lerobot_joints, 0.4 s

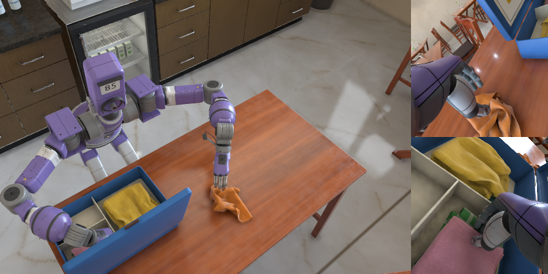R joints 114 66 -78 95 109 -78 -63, 496 -278 36, 0 -17 -99, 0 99 -17, 17, tips 15 31 124, 21 63 125, 4 62 126, -13 63 121. L joints 128 68 -82 102 97 -58 -6, 572 244 142, 7 -5 -100, -76 64 -8, 40, tips 15 -19 124, 21 -74 125, 4 -75 125, -13 -75 122. Torso joints 264. Base. Camera 1219 -365 1486, -50 41 -77, 60 80 3
{"right_j1.pos": 113.8, "right_j2.pos": 65.5, "right_j3.pos": -78.3, "right_j4.pos": 95.5, "right_j5.pos": 109.2, "right_j6.pos": -77.8, "right_j7.pos": -63.0, "right_grip.pos": 18, "right_thumb_x.pos": 14.8, "right_thumb_y.pos": 30.7, "right_thumb_z.pos": 124.3, "right_index_x.pos": 21.1, "right_index_y.pos": 62.7, "right_index_z.pos": 125.2, "right_middle_x.pos": 4.3, "right_middle_y.pos": 62.4, "right_middle_z.pos": 125.7, "right_ring_x.pos": -12.9, "right_ring_y.pos": 62.6, "right_ring_z.pos": 121.5, "left_j1.pos": 127.7, "left_j2.pos": 67.7, "left_j3.pos": -81.6, "left_j4.pos": 102.1, "left_j5.pos": 96.6, "left_j6.pos": -57.7, "left_j7.pos": -6.2, "left_grip.pos": 42, "left_thumb_x.pos": 14.9, "left_thumb_y.pos": -19.4, "left_thumb_z.pos": 124.2, "left_index_x.pos": 20.7, "left_index_y.pos": -74.3, "left_index_z.pos": 125.3, "left_middle_x.pos": 3.7, "left_middle_y.pos": -74.5, "left_middle_z.pos": 125.4, "left_ring_x.pos": -12.6, "left_ring_y.pos": -74.9, "left_ring_z.pos": 121.7, "t1.pos": 264.1, "forward.pos": 0.0, "left.pos": 0.0, "turn_left.pos": 0.0}

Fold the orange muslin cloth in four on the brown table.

{"right_j1.pos": 114.9, "right_j2.pos": 65.2, "right_j3.pos": -78.0, "right_j4.pos": 96.0, "right_j5.pos": 108.3, "right_j6.pos": -79.3, "right_j7.pos": -61.4, "right_grip.pos": 18, "right_thumb_x.pos": 14.8, "right_thumb_y.pos": 31.0, "right_thumb_z.pos": 124.3, "right_index_x.pos": 21.1, "right_index_y.pos": 62.6, "right_index_z.pos": 125.3, "right_middle_x.pos": 4.2, "right_middle_y.pos": 62.8, "right_middle_z.pos": 125.4, "right_ring_x.pos": -12.9, "right_ring_y.pos": 62.2, "right_ring_z.pos": 121.5, "left_j1.pos": 127.6, "left_j2.pos": 67.6, "left_j3.pos": -81.6, "left_j4.pos": 102.0, "left_j5.pos": 96.7, "left_j6.pos": -57.7, "left_j7.pos": -6.2, "left_grip.pos": 42, "left_thumb_x.pos": 15.0, "left_thumb_y.pos": -19.3, "left_thumb_z.pos": 124.3, "left_index_x.pos": 20.7, "left_index_y.pos": -74.4, "left_index_z.pos": 125.3, "left_middle_x.pos": 3.7, "left_middle_y.pos": -74.8, "left_middle_z.pos": 125.4, "left_ring_x.pos": -12.6, "left_ring_y.pos": -74.9, "left_ring_z.pos": 121.6, "t1.pos": 264.1, "forward.pos": -0.2, "left.pos": 0.2, "turn_left.pos": 0.0}
